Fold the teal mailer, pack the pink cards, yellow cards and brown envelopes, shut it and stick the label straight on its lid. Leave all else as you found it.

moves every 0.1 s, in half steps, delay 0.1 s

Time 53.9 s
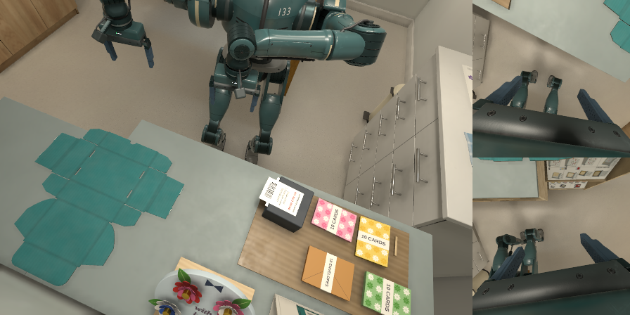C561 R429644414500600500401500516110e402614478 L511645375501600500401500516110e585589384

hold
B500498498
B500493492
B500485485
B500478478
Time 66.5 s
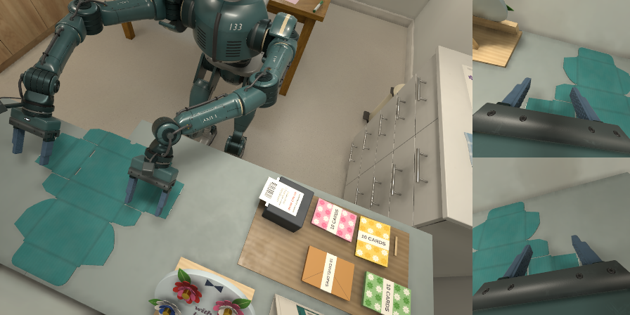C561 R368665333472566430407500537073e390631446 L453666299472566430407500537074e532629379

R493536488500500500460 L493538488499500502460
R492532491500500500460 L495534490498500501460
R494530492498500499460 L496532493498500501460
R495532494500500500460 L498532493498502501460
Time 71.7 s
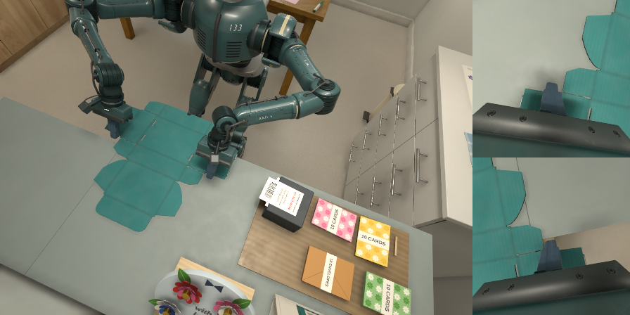C561 R413683366485591462407500536000e386628453 L496685333485591462407500537000e576629377

R547458531493494502540 L493428525508502509500
R557484519487486502540 L501430498516504517500
R566498509478476504540 L503432478528504531500
R575498506472468504540 L502430471537506543500e525510506
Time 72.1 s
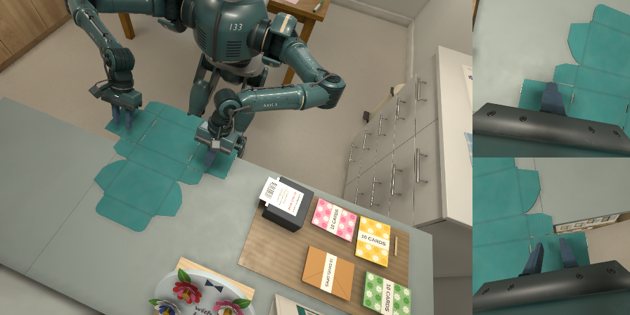C561 R421673371486590458406501533032e386623455 L495672338480592466408494538000e578624378

R582498504467464505540 L502434471542508548500e516520501
R585498501467464505540 L500440473541510550500e502526494
R584500498476472503540 L501450475539512545500e490524493
R584502498485482502538 L499456481535512542500
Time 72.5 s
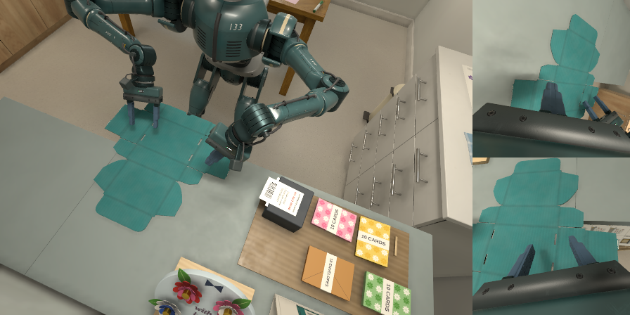C561 R441673372497576435400501506072e385625455 L495656331446584497420450534000e581628379

R582506498491490502500 L496460484534514539500
R578514496e542498444 L496464486532518539500
R575522495e549500442 L496470486528516540500
R573524495e550504444 L497476489524510537500
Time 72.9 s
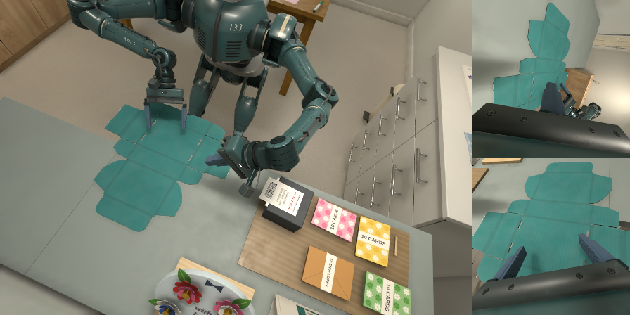C561 R459674372502571429400500497108e392626445 L495646327425561524444421524000e574633376

R545516497 L500488494514504523500
R515506500 L499496498504502507500
hold
hold
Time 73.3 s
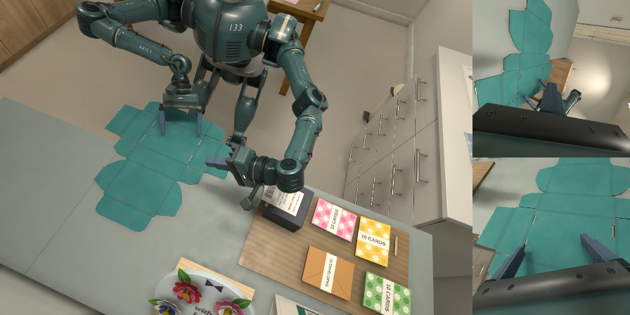C561 R469678371502571429400500497110e400627437 L494643326416543534460410517000e568636375

hold
hold
R498508499
R500516500
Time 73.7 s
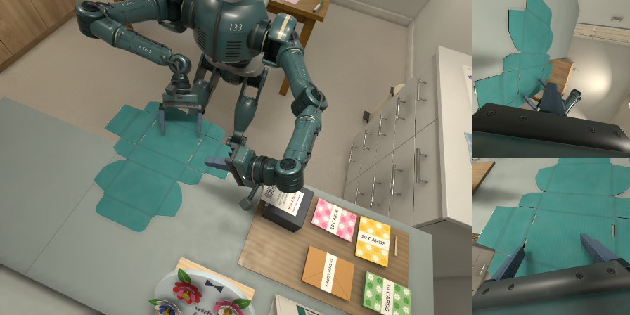C561 R469678371502571429400500497110e399627437 L494643326417544534460410517000e568636375

R500518500
R500516500
R500516500
R500516500
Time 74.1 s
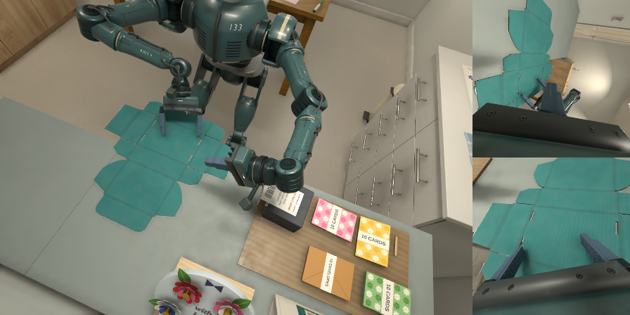C561 R469682371502571429400500497110e399629437 L494643326417544534460410517000e568636375

R500516500498500501500
R500520500497500503500
R500520500496500507500
R499520498492502512500
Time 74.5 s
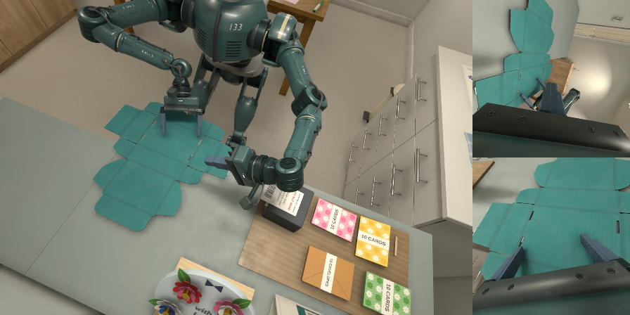C561 R469682371501568426400498497110e399630437 L494643326417544534460410517000e568636375

R499518496488502519500
R497516495483504522500
R498514493479506523500e533504472
R497510491476508524500e538504470
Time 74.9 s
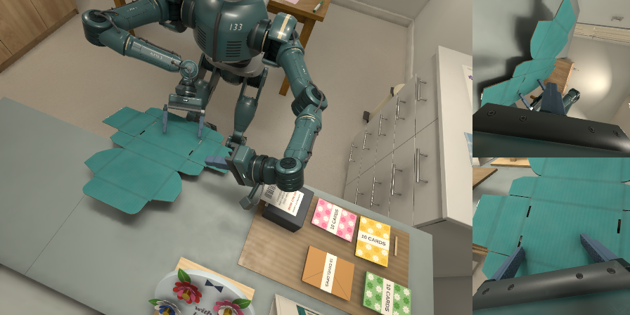C561 R469682371491556418401484500110e403631433 L494643326417544534460410517000e568636375

R495508490477510522500e545510470
R495506488477510520500
R495504488480510517500
R495502488481508513500 L494502500
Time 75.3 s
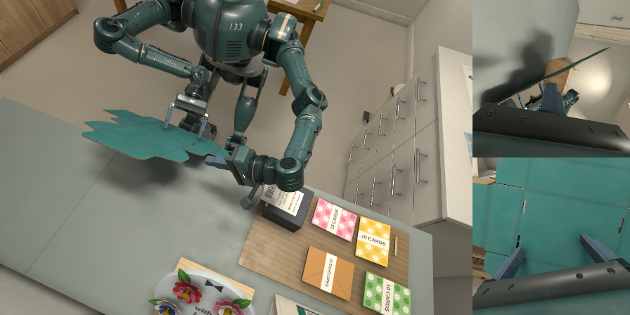C561 R469682372477538411405469511110e412632427 L494643326417544534460410517000e568636375

R495502488487506509500 L467502511502504499500
R493502488492504506500 L439504523502508499500
L422502531502508499500
L423502533502504499500
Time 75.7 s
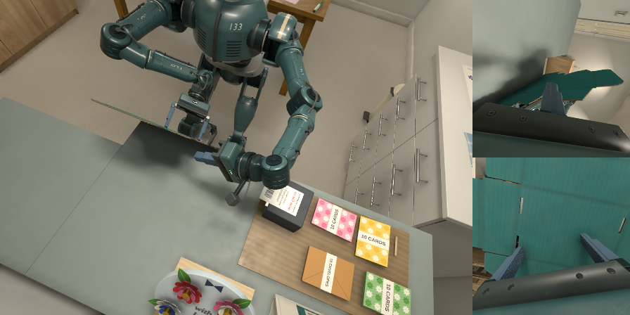C561 R470682372472530409408465517110e417634424 L487643329418544537460410518000e564636374

L437500529
L458500521e496498501
R494502486503498497500 L478502510
R494504486509494492500 L489504501
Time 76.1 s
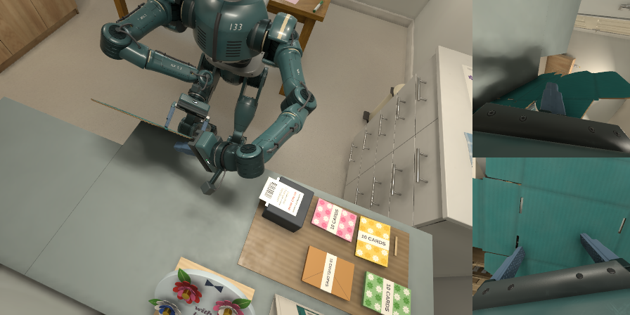C561 R470682372472530409408465516110e417634424 L473643336419544539459410518000e560637374

R494506486514492488500e470486518 L495506496
R494508486519492485500e466484521 L499510498
R493512488522492484500e466490523 L501518498
R493514488525492480500 L501528496
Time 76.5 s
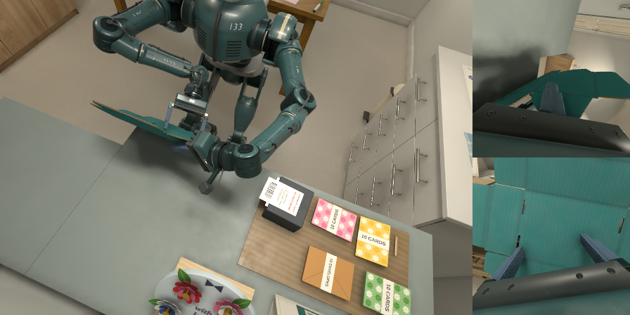C561 R469682372480543412404472508110e412632427 L473644336419544538460410518000e560637374

R495516490526492476500 L501538498
R494518492526492475500 L501542502
R495520494524494476500 L503542505
R497520495521496477500 L504540507
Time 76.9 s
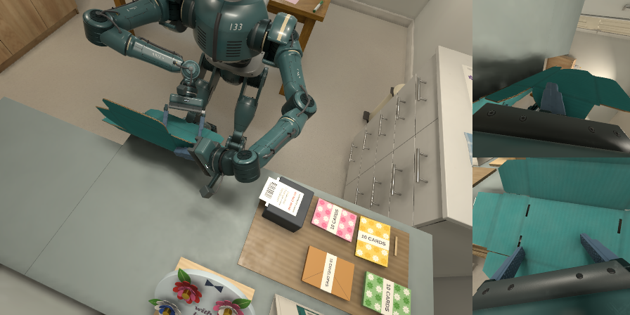C561 R469682371490558419401484500110e405630432 L473651336419544538460410517000e562641374

R499522498521498479500e476504518 L507538512
R498522499520498481500e485500514 L510534522
R499522502514500488500e487508509 L519528541
R499522502508500494500e493514502 L525522562
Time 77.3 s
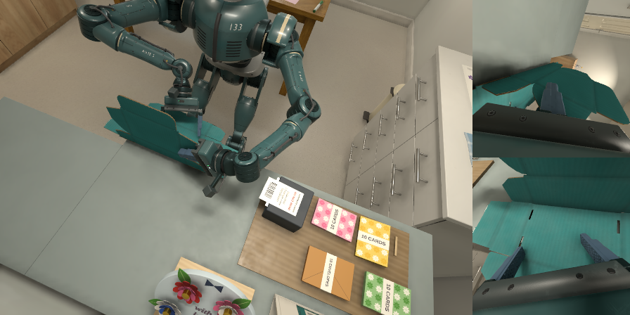C561 R469682371501569427400498497110e400629436 L475659341419544538460410517000e567646374

Re498510499 L528522567
L526530560
L521536548
L516534536e535512515
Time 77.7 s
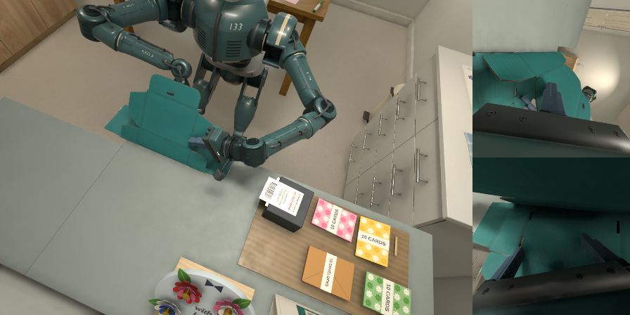C561 R469682371501569427400499497110e400629436 L481665354419544538460410517000e583650378

L510524522e520502508
L504510507
L498494487
L494478465501502496500
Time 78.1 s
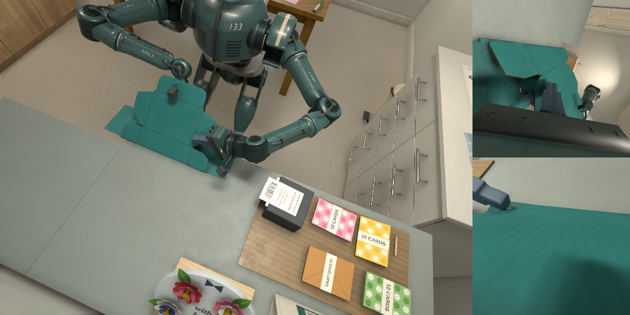C561 R469682371501568427400499497110e400629436 L482668358418543538460410517000e588652381

L494470436497502489500
L496472417492500479500
L499484418490496478500
L504498432489494482500
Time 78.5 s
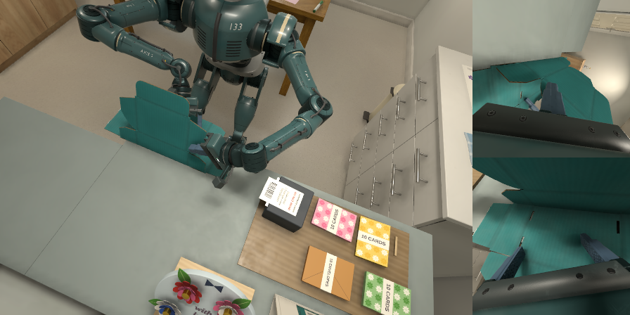C561 R469682371502569427400500497110e399629437 L481662344424553537451415521000e577646376

L505508441486490485500
L505512447485488487500
L509518448486490485500e482480499
L511524451486492485500e478482496
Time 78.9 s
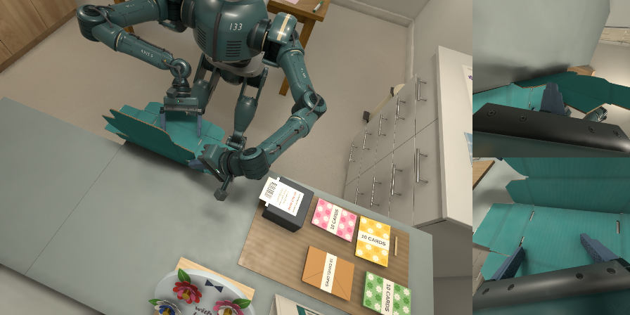C561 R469682371502569427400500497110e399629437 L483663332428564526440424525000e570641375

L512530452488492486500e482486499
L511534455488494486500e481496501
L506522473492496491500e486500498
L501510490
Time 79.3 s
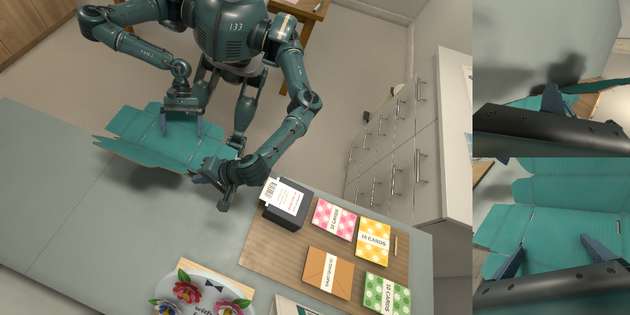C561 R469682371502569427400500497110e399630437 L486669322434574516432433529000e565638374

hold
hold
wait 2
L499504496
hold
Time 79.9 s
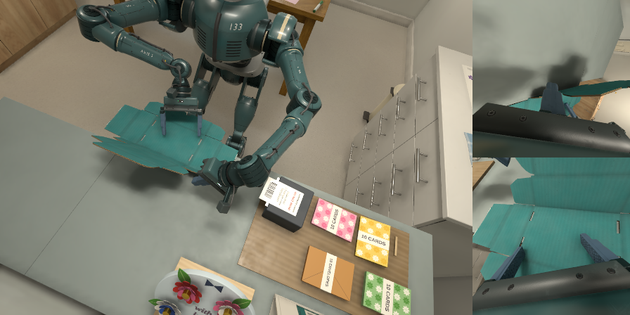C561 R469682371502569427400500497110e399630437 L486670322435574515431433529000e564638374

hold
hold
L496522507493498489500
L491542516485496479500
L492544520487496479500
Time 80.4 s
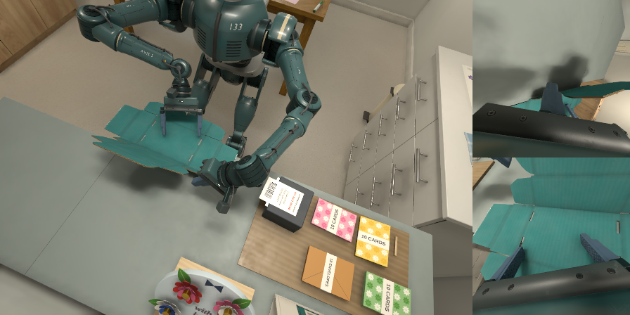C561 R469682371502569427400500497110e399630437 L485672322437576514429436530000e565638374

L495536517493496488500
L498532520498498493500
L503526526499500496500
L512514537e539494508
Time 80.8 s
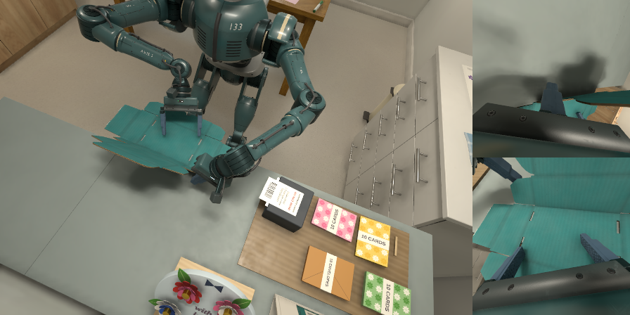C561 R469682371502569427400500497110e399630437 L484680327445583507422446532000e569639374

L519500549
L515486555
L505480554
L486476552
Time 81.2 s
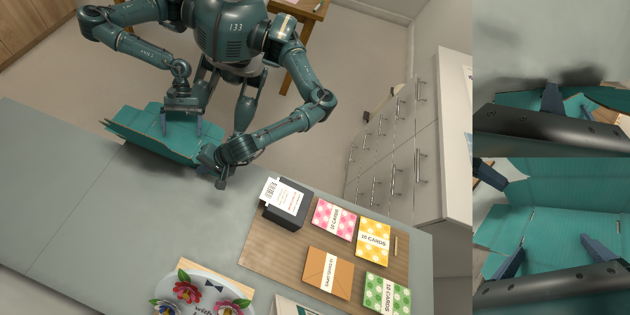C561 R469682371502569427400500497110e399630437 L487680337446584506421447532000e578638377

L470478550
L457486539
L450494527
L449504516
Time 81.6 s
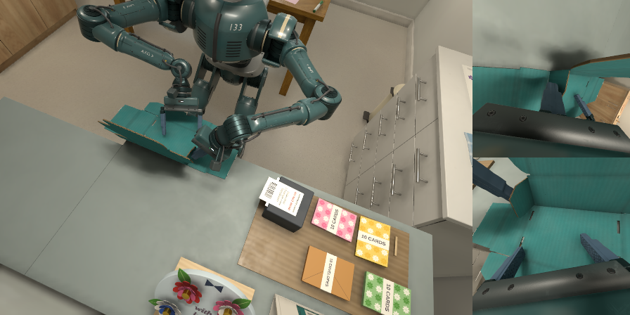C561 R469682371502569427400499497110e400630436 L483676347446584506421447532000e578635377

L453508505
L461512497e468496495
L475512494
L507502511498498501500
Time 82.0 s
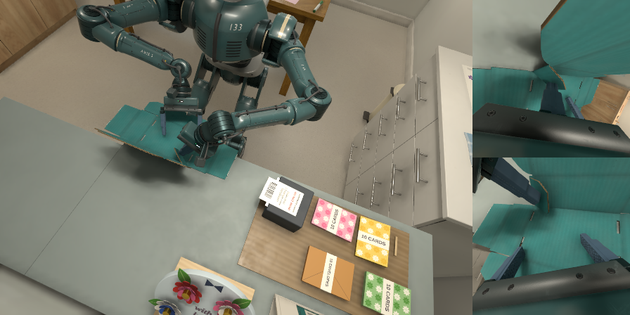C561 R469682371502569427400500497110e399630437 L473676349446584507421447532000e570635375

R498518501506500500468 L535494529493496502500
R499502502510500501500 L539492537490492505500
R496484501514502502500 L532498539488492505500
R484478499521504506500 L531500536485492500500
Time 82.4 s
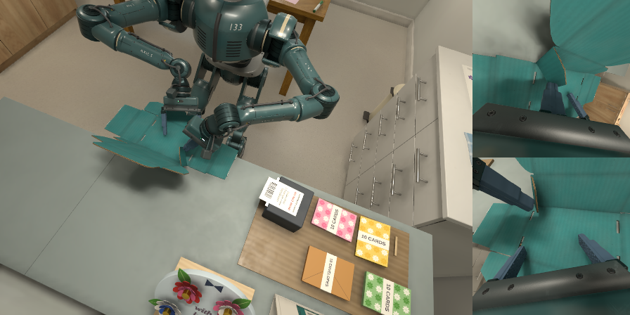C561 R469682371502571429400500497098e399629437 L476676355444583501421447532000e578634377

R471482500530504511500 L534500533483492495500
R453492496539506516500 L532500533483492495500
R441496495545510518500 L528502533481492492500
R443498489545510509500e517484491 L519502533480492492500
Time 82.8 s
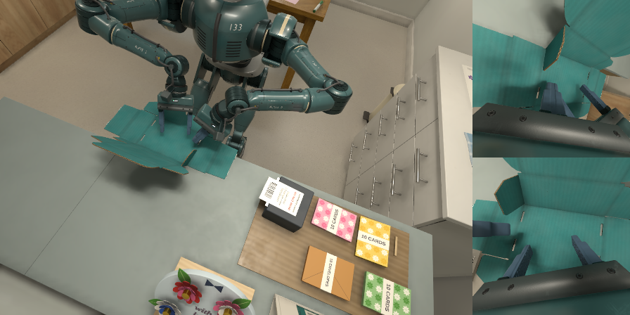C561 R462678370494584446400492500078e401623437 L483676362446583487419452533000e587631380

R449500481543510496500 L512502535480492492500e497476503
R457508470536510484500 L507504540478494489500e486476498
R467514465528508477500 L500504542478494489500e471476493
R482518476517506484500 L498504541476494489500
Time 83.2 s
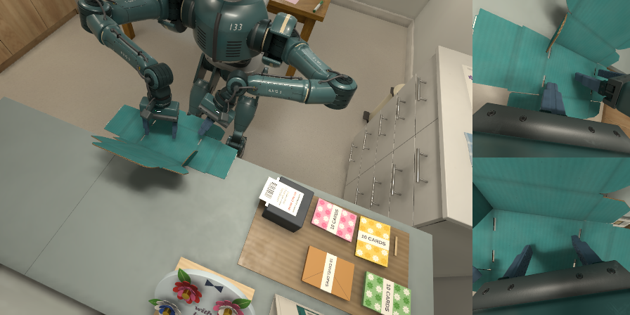C561 R451679366493597475400493505078e404623434 L486676370453583470414464536000e587627381

R496518493 L498504541474494488500
R500518500 L497506543474494488500
R498518499 L495506544475494486500
R498518499 L496506543473496486500
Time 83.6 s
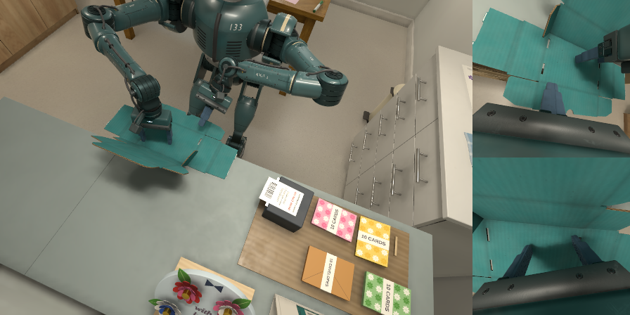C561 R449682363499599483400500507078e405627433 L486677380461579453410478537000e576621379

R498518499 L496508543472498488500
R498524499 L497514545471498487500
R500530500 L496520547469496484500e371482513
L495524538475498486500
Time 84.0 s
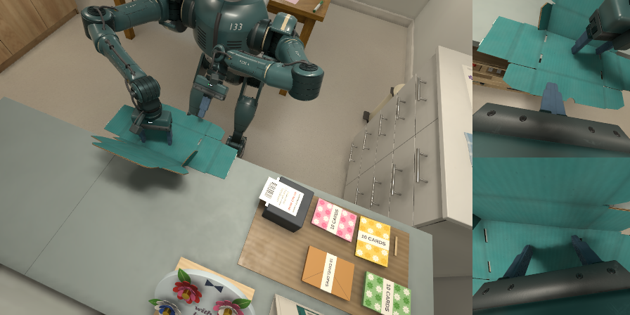C561 R448683363499598482400500507078e405628433 L485678390470570435408496538000e555617378

L496534528480500490500e407506518
R498532499 L496556513490500497500e427506520
L494572505498502501500e446516513
L496548499
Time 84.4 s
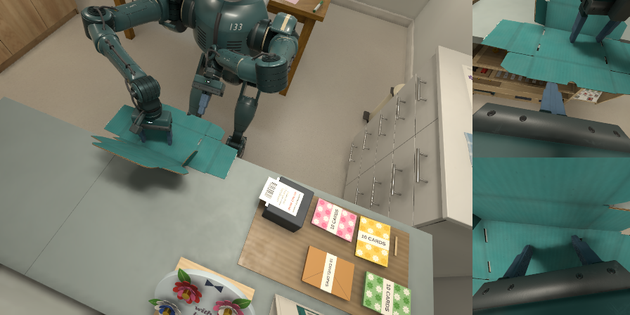C561 R448683363499598482400500507078e405628433 L484686397475561425407508537000e533616382

L501518498
hold
hold
L499502498
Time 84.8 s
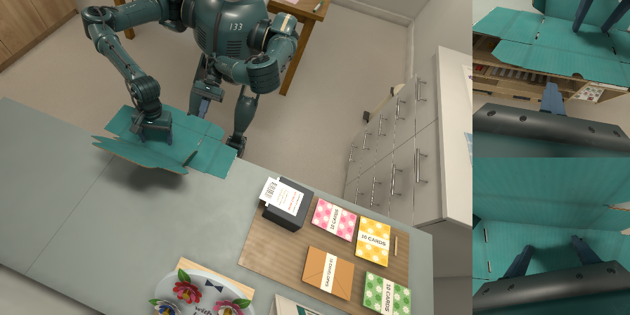C561 R448683363499598482400500507078e405628433 L484692397474561425408507538000e530619382

hold
L493500489
L480496475
L479484473499500502500
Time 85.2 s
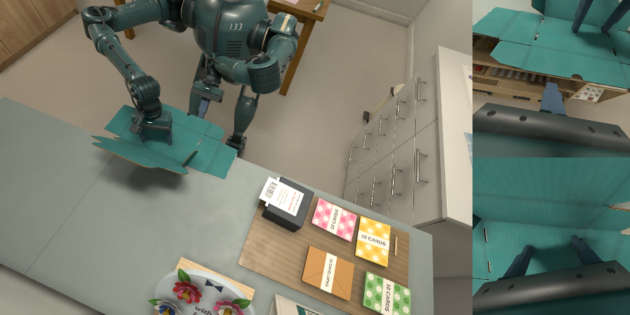C561 R448683363499598482400500507078e405628433 L483692395474561425408507538000e531619382

L488464484500500506500
L492452485502500513500e540468498
L489448474507500519500e560472495
L485450460511500520500e578478490
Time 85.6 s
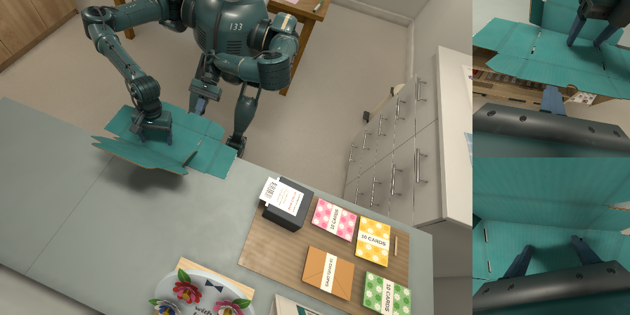C561 R448683363499598482400500507078e405628433 L480684392470560426407500538000e536615382

L480456448517500520500e591488490
L476466441521500521500e593500490
L473482436522502517500e580512491
L475500438522504509500e559518493
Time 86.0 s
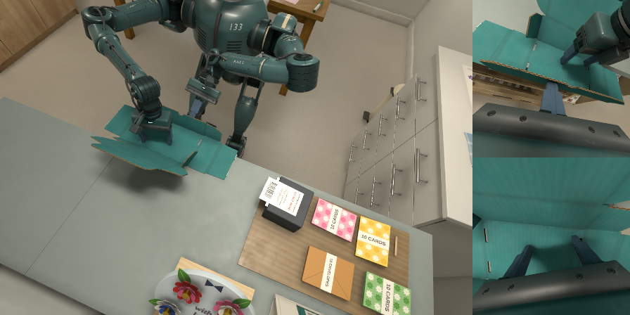C561 R448683363499598482400500508078e405628433 L476676382461565435409482537000e554612380

L479514446523506501500e535518496
L482518455520506496500
L483514459516504494500
L485508466509502497500
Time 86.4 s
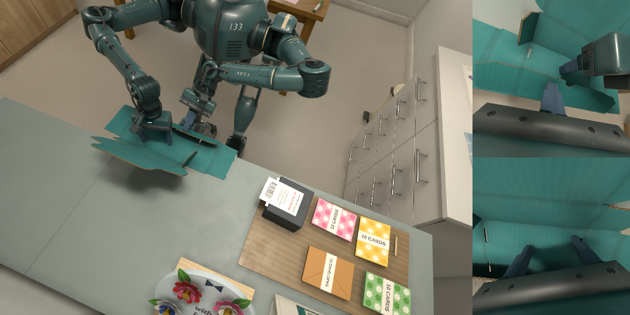C561 R448683363499598482400500508078e405628433 L472678372459575448410476537000e563615378

L490508472505502497500
R501532504 L498504491507502498500
L508500521511502497500
L529496542517504491500
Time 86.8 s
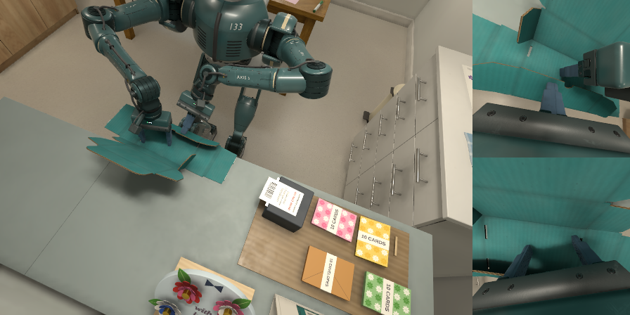C561 R448683362499598481400500509078e405628433 L472678370460579453410476537000e564616378

L555488548522506482500e538476513
L563488534524506484500e552484516
L553498518523506494500e564506511
L542508506523506507500e570528509
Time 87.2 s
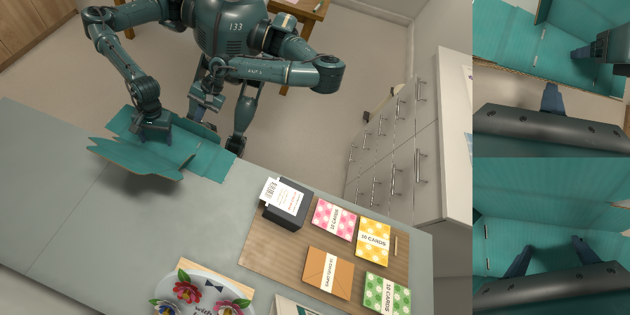C561 R448683362499598481400500509078e405628433 L481675379466588466409479537000e572613381

L537510503523506515500e580538512
L534512500523504520500
L532516499523504520500
L533518493525506520500
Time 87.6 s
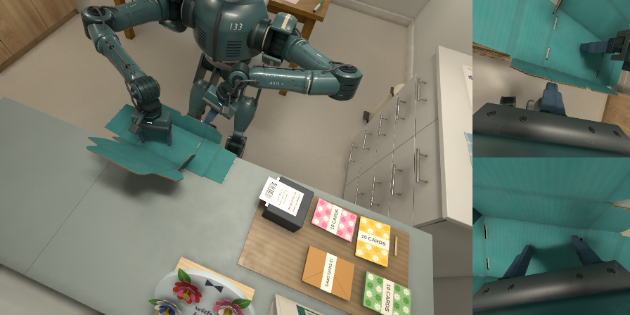C561 R448683362499598481400500509078e405628433 L491677380454587485415461535000e589620383

L536518490525508520500
L538518486525510520500
L534516485524510518500
L523512478521510519500
